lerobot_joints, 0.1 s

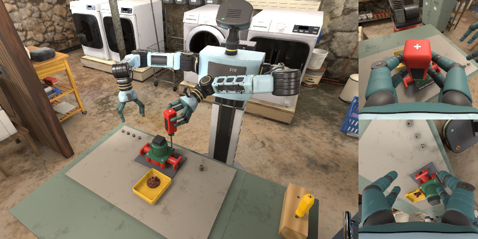R joints 97 74 -85 100 -81 90 66, 482 -347 191, 13 17 -98, -78 63 1, 80, tips 19 -48 131, 19 48 131, -19 48 131, -19 -48 132. L joints 111 13 -104 116 -144 64 7, 489 -124 246, 78 -44 -44, -49 -87 0, 35, tips 19 24 130, 19 -27 131, -19 -27 131, -19 24 131. Torso joints 727. Base. Camera 1096 223 766, -71 -36 -60, -44 90 -2
{"right_j1.pos": 96.7, "right_j2.pos": 74.1, "right_j3.pos": -85.1, "right_j4.pos": 100.4, "right_j5.pos": -80.9, "right_j6.pos": 89.7, "right_j7.pos": 66.0, "right_grip.pos": 71, "right_thumb_x.pos": 18.8, "right_thumb_y.pos": -47.9, "right_thumb_z.pos": 130.6, "right_index_x.pos": 18.6, "right_index_y.pos": 48.1, "right_index_z.pos": 131.2, "right_middle_x.pos": -18.6, "right_middle_y.pos": 48.4, "right_middle_z.pos": 131.3, "right_ring_x.pos": -18.6, "right_ring_y.pos": -48.0, "right_ring_z.pos": 131.6, "left_j1.pos": 111.0, "left_j2.pos": 12.8, "left_j3.pos": -104.3, "left_j4.pos": 115.6, "left_j5.pos": -143.6, "left_j6.pos": 63.7, "left_j7.pos": 6.6, "left_grip.pos": 31, "left_thumb_x.pos": 19.3, "left_thumb_y.pos": 24.2, "left_thumb_z.pos": 129.9, "left_index_x.pos": 18.6, "left_index_y.pos": -26.7, "left_index_z.pos": 131.4, "left_middle_x.pos": -18.6, "left_middle_y.pos": -26.5, "left_middle_z.pos": 131.4, "left_ring_x.pos": -18.6, "left_ring_y.pos": 24.4, "left_ring_z.pos": 130.8, "t1.pos": 726.6, "forward.pos": 0.0, "left.pos": 0.0, "turn_left.pos": 0.0}

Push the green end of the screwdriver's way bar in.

{"right_j1.pos": 96.7, "right_j2.pos": 73.9, "right_j3.pos": -85.2, "right_j4.pos": 100.1, "right_j5.pos": -80.9, "right_j6.pos": 89.6, "right_j7.pos": 65.9, "right_grip.pos": 71, "right_thumb_x.pos": 18.8, "right_thumb_y.pos": -47.7, "right_thumb_z.pos": 130.6, "right_index_x.pos": 18.6, "right_index_y.pos": 48.0, "right_index_z.pos": 131.2, "right_middle_x.pos": -18.6, "right_middle_y.pos": 48.9, "right_middle_z.pos": 131.3, "right_ring_x.pos": -18.6, "right_ring_y.pos": -48.4, "right_ring_z.pos": 131.6, "left_j1.pos": 110.1, "left_j2.pos": 12.6, "left_j3.pos": -105.0, "left_j4.pos": 115.5, "left_j5.pos": -144.7, "left_j6.pos": 63.7, "left_j7.pos": 7.1, "left_grip.pos": 18, "left_thumb_x.pos": 19.3, "left_thumb_y.pos": -6.7, "left_thumb_z.pos": 115.9, "left_index_x.pos": 17.6, "left_index_y.pos": 19.5, "left_index_z.pos": 103.4, "left_middle_x.pos": -19.6, "left_middle_y.pos": 19.5, "left_middle_z.pos": 104.4, "left_ring_x.pos": -19.6, "left_ring_y.pos": -19.7, "left_ring_z.pos": 103.8, "t1.pos": 726.6, "forward.pos": 0.0, "left.pos": 0.1, "turn_left.pos": 0.0}
